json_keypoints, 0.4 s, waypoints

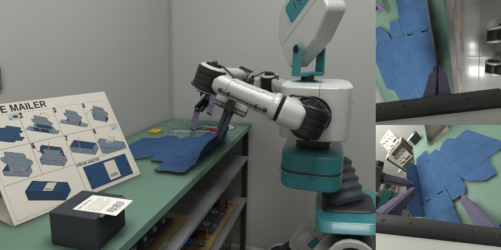R 530 -243 946, -12 82 -56, 68 -34 -65, 128. L 396 -67 921, 37 0 -93, -93 -1 -37, 3. Base. Camera 20 1237 1249, 35 -91 -20, -93 -36 -1
{"right": {"points": [543.7, -341.7, 1013.0, 479.4, -217.7, 993.7, 580.0, -268.7, 898.0]}, "left": {"points": [351.5, -67.2, 1032.7, 385.9, -66.9, 917.1, 406.9, -66.6, 925.6]}, "base": [0.0, 0.0, 0.000]}

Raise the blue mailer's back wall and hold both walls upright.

{"right": {"points": [540.8, -342.0, 1012.1, 475.3, -218.7, 992.9, 576.4, -268.7, 897.1]}, "left": {"points": [345.9, -69.2, 1097.9, 381.3, -69.0, 982.8, 399.9, -68.8, 990.3]}, "base": [-0.1, 0.0, 0.000]}
